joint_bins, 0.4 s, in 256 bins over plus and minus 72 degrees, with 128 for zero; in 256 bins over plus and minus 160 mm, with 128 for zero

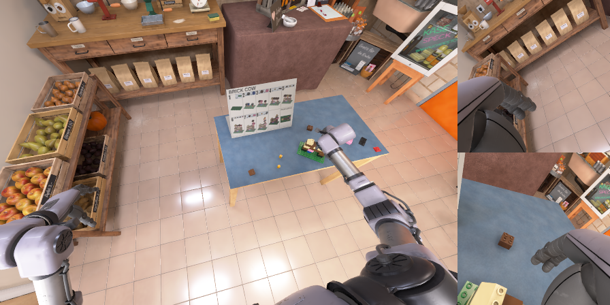R joints 0 49 83 17 -63 61, 440 -667 134, 1 0 -100, 54 -84 0, 96, tips 15 -10 124, 26 104 125, 5 105 125, -11 40 66, -27 38 60. L joints 11 36 130 32 -97 22, 471 365 307, 0 0 -100, -100 0 0, 96, tips 15 12 123, 26 -105 124, 5 -106 125, -16 -106 122, -40 -102 103. Torso joints 528. Base. Head -23 62. Camera 219 -25 842, 43 -18 -88, -39 -92 0

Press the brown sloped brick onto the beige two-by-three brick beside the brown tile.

121 128 145 127 121 129 178 128 139 128 127 117 128 128 117 128 128 128 128 128 128 128 128 128 128 128 128 128 255 128 128 128 128 128 128 128 128 128 128 128 128 128 128 128 128 128 128 128 128 128
